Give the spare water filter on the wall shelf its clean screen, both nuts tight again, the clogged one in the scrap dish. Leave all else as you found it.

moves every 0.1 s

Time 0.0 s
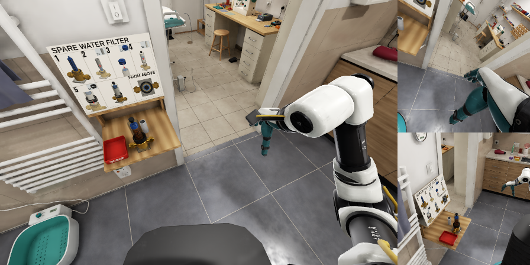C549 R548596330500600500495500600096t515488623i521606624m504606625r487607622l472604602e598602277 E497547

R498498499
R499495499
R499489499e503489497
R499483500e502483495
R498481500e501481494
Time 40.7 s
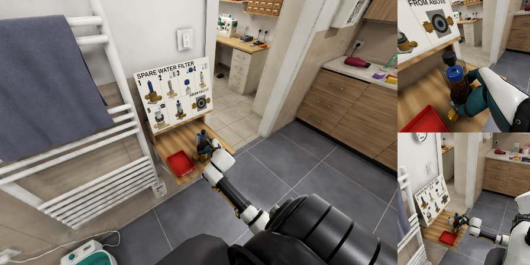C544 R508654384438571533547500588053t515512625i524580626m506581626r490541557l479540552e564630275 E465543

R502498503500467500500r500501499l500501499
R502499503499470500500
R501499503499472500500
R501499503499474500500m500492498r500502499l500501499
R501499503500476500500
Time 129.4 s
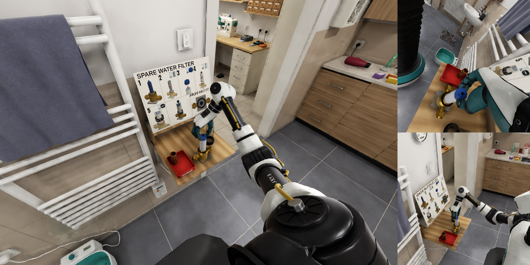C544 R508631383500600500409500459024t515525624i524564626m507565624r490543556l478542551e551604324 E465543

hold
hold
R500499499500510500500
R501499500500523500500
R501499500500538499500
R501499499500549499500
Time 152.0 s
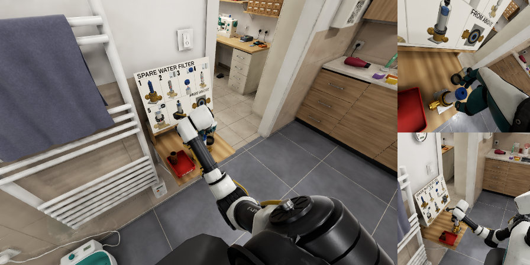C544 R508633384500600499517501598041t515518625i524575625m506575625r490540561l479540556e534627299 E465543

R499498498500444500500r500500504
R499498498500444501500r500501503
R499498498500444501500r500500502l500500502
R499498498499445501500
R499499499499445501500
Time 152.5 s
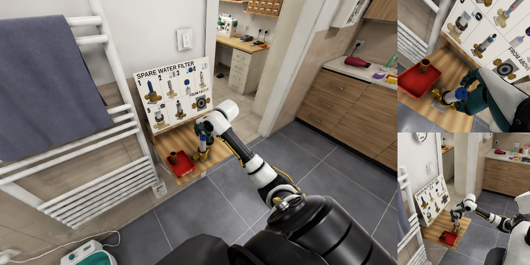C544 R508633384501600500436501577041t515518625i524575625m506575625r490540565l478539559e565615306 E465543

R500498500499445501500
R500498500499447502500t500506500i500495500m500495500
R499497500499449501500
R499497499500456501500t500506500i500495500m500495500
R499497499500470501500t500505500i500495500m500495500
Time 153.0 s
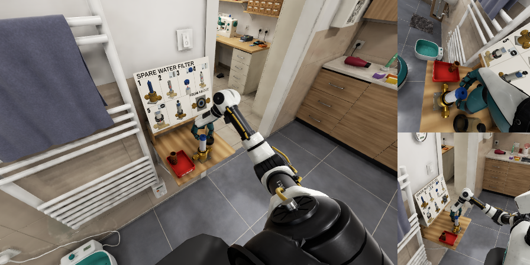C544 R507633384501600500401501490031t515524625i524570625m506570625r490540566l478539559e559606319 E465543

R500498498500485500500t500505500i500495500m500495500
R500498498500494500500t500500499i500495500m500495500
Ri500495500m500499500
Rt500506499i500499500m500498499
Rt501511498i499498499m500497498r500500498l501500498
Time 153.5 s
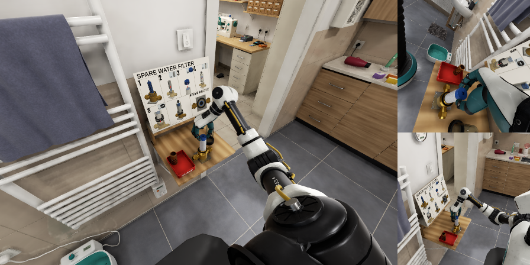C544 R507633384500600500403500476027t515524624i524565626m506566626r490540566l478539559e555605321 E465543

Rt501516497i499496498m500495498r500500497
Rt501514497i499495498l501501497
R499498499500503500500t500511498r500500497
R499498499500512500500t500510498r500500497l501500498
R500498499500524500500t500509498i500496499l500500498
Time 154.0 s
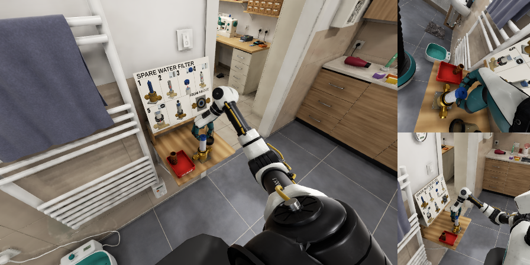C544 R508633384500600500402500482025t515526625i524566625m506566625r490540562l479540556e557606320 E465543

R500498499500539500500m500496499r500500497l500500498
R500499499500548500500l500500498
R500499498501553500500t501508498r500501497l500501498
R499499498501554500500l500501498
R499499499500554500500
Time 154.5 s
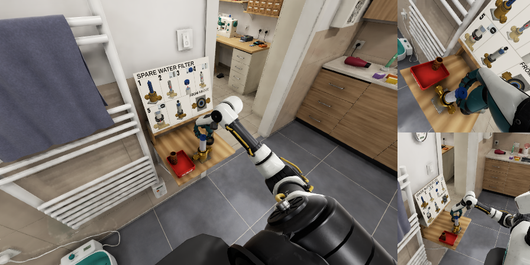C544 R508633384501600500419501558025t515527624i524566625m506567626r490541558l478541553e568612309 E465543

R499498499500554500500r500501499
R499498499500553500500r500502499
R499498499500550500500
R499498499500536499500
R499498499500520499500
